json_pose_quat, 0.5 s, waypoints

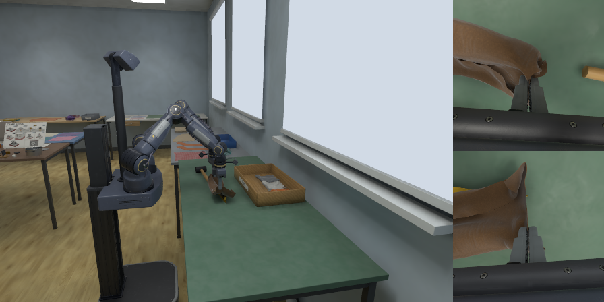R 502 -159 105, 0 0 -100, 1 -100 0, 2. L 501 53 104, 0 0 -100, -21 98 0, 2. Base. Camera 260 -1587 688, 19 95 -25, 98 -19 0
{"right": {"position": [0.502, -0.159, 0.105], "rotation": [0.001, -1.000, -0.004, 0.001], "gripper": 0.002}, "left": {"position": [0.501, 0.053, 0.104], "rotation": [0.002, -0.107, 0.994, -0.001], "gripper": 0.002}, "base": [0.000, 0.000, 0.000]}

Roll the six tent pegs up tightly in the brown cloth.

{"right": {"position": [0.499, -0.139, 0.107], "rotation": [0.002, -1.000, -0.005, 0.002], "gripper": 0.000}, "left": {"position": [0.499, 0.072, 0.106], "gripper": 0.000}}
